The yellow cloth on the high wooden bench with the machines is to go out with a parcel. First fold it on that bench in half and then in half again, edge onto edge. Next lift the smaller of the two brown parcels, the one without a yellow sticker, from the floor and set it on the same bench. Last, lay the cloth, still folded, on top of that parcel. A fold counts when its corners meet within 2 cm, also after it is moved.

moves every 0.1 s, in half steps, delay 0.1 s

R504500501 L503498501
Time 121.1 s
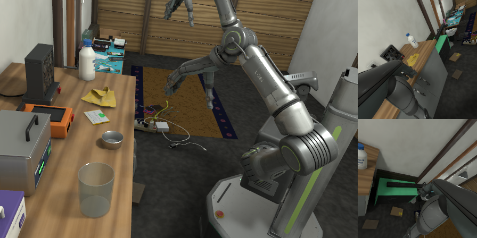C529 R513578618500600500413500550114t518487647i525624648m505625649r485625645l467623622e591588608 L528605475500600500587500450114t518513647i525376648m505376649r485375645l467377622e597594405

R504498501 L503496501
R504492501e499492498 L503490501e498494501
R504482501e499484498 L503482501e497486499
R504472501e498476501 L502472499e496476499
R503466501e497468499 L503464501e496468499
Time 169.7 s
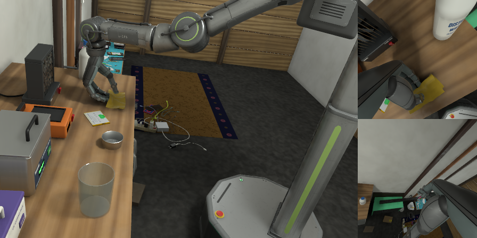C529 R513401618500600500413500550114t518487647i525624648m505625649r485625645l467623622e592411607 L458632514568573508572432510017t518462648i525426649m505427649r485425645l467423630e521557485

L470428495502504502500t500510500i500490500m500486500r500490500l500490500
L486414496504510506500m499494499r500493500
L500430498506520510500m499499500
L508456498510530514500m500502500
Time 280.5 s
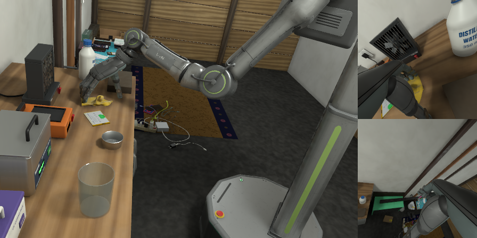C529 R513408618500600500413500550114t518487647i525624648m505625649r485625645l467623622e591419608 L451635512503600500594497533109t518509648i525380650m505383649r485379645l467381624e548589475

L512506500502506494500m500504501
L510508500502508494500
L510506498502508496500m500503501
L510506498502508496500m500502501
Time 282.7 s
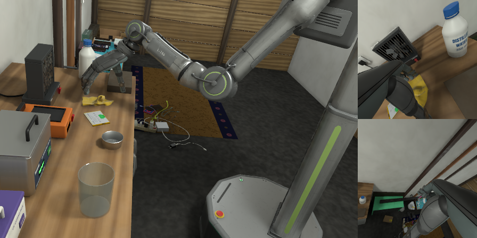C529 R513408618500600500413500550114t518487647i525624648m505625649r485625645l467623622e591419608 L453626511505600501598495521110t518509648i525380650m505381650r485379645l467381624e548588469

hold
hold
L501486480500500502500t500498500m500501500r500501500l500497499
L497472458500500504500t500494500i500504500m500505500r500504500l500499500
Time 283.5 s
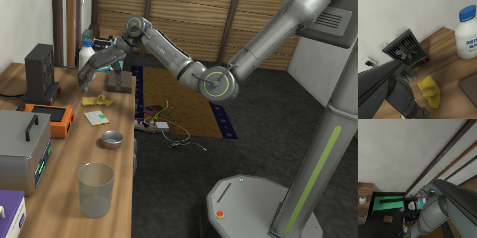C529 R513408618500600500413500550114t518487647i525624648m505625649r485625645l467623622e591419608 L452620501502600501598498521090t518498648i525390650m505390649r485389645l467385626e546585460

L499476464t500489500i500509500m500511500r500511500l500508503
L500486484t500490500i500509500m500511500r500511500l500508501
Lt500490500i500510500m500511500r500511500l500509500
Lt500491500i500510500m500511500r500511500l500510499
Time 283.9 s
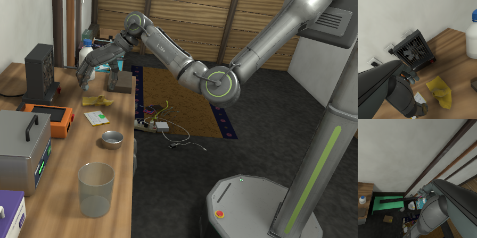C529 R513408618500600500413500550114t518487647i525624648m505625649r485625645l467623622e591419608 L451616494500600500598500521064t518485648i525402650m505404649r485403645l468398631e546583452

Lt500491500i500511500m500505500r500506500l500509500
Lt500493500i500506500m500505500r500505500l500505500
Lt500497500i500505500m500503500r500504500l500506500
Lt500501500m500501500l500505500
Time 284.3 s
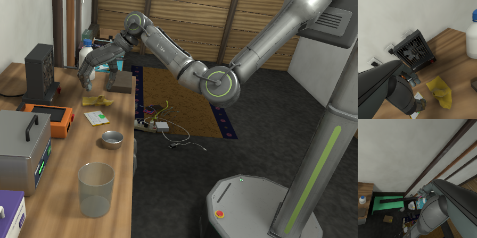C529 R513408618500600500413500550114t518487647i525624648m505625649r485625645l467623622e591419608 L451616494500600500598500521044t518475648i525414650m505413649r485412645l468408630e546582452

L502496498t500495499i500504499m500502500
Lt500498500i500500499m500501500
hold
hold
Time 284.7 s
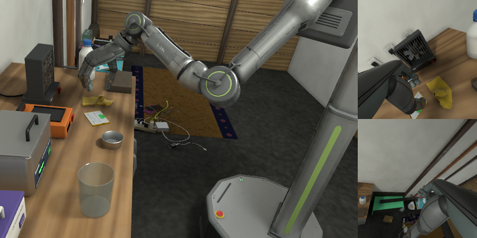C529 R513408618500600500413500550114t518487647i525624648m505625649r485625645l467623622e591419608 L451616494500600500598500521039t518473648i525417649m505415649r485414645l468412630e546582451

L498504504t500499500i500501500m500502500r500502500l500501500
L492508508500498498500t500495500i500504501m500505500r500506500l500505500
L488514514
L486514514502498498500t500495500i500505500m500505500r500506500l500505500
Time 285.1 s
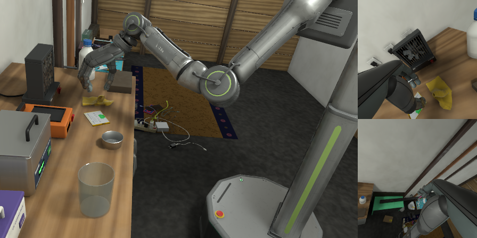C529 R513408618500600500413500550114t518487647i525624648m505625649r485625645l467623622e591419608 L450617495501600500598499522034t518470648i525418649m505419649r485418645l468415630e546582452

L486518514502498498500t500495500i500506500m500505500r500506500l500505500
L484522514500498498500t500495500i500507500m500505500r500506500l500505500
L484524516500498498500t500495500i500506500m500505500r500506500l500505500
L482526515500498496500t500495500i500507500m500505500r500506500l500505500
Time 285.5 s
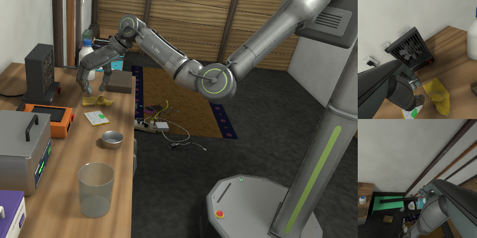C529 R513408618500600500413500550114t518487647i525624648m505625649r485625645l467623622e591419608 L447621497502600501597497523021t518464648i525425650m505425649r485426645l468421630e544582456

L484528514t500495500i500507500m500505500r500506500l500505500
L486530514502498498500t500495500m500505500r500505500l500505500
L490530512t500495500m500505500l500505500
L494528508500498500500t500496499i500503499m500501500
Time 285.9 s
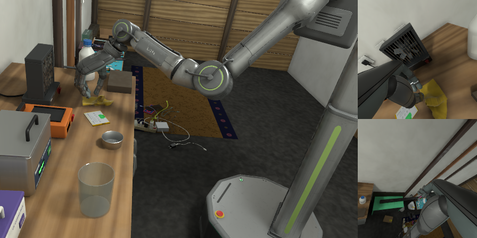C529 R513408618500600500413500550114t518487647i525624648m505625649r485625645l467623622e591419608 L444626499505600501597495524008t518458648i525433650m505431649r485433645l468428630e542582461

L496528506t501489497i500507498m500503499
L496526504t500499500i500501500m500501500
L498522504500500500500t500495498i500502499m500502499
L500518502t499503501i500497500m499500500
